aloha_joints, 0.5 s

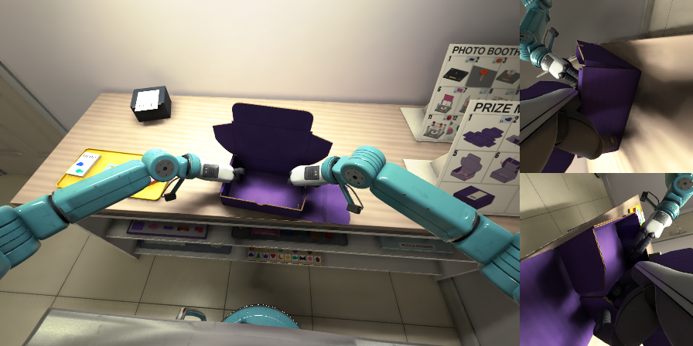R joints 47 35 -60 100 50 -51 -43, 511 -92 28, 44 -8 -89, 6 100 -6, 0, tips 17 36 107, 20 50 108, 6 45 61. L joints 44 43 -60 95 77 -30 -83, 533 128 23, 64 -14 -76, 13 99 -6, 4, tips 14 -45 123, 22 -63 125, 4 -64 125. Torso joints 278. Base. Head 5 54. Camera 150 6 563, 58 5 -81, 8 -100 0
[0.769, 0.755, -1.047, 1.654, 1.351, -0.519, -1.444, 0.04, 0.014, -0.045, 0.123, 0.022, -0.063, 0.125, 0.004, -0.064, 0.125, 0.823, 0.605, -1.041, 1.750, 0.881, -0.894, -0.759, 0.00, 0.017, 0.036, 0.107, 0.020, 0.050, 0.108, 0.006, 0.045, 0.061, 0.278, 0.000, 0.000, 0.000, 0.079, 0.948]

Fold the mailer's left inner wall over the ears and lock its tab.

[0.769, 0.752, -1.047, 1.647, 1.351, -0.520, -1.444, 0.00, 0.019, -0.060, 0.113, 0.022, -0.052, 0.123, 0.004, -0.054, 0.121, 0.816, 0.601, -1.048, 1.724, 0.884, -0.883, -0.772, 0.00, 0.021, 0.051, 0.105, 0.020, 0.044, 0.110, 0.006, 0.042, 0.071, 0.277, 0.000, 0.000, 0.000, 0.078, 0.949]
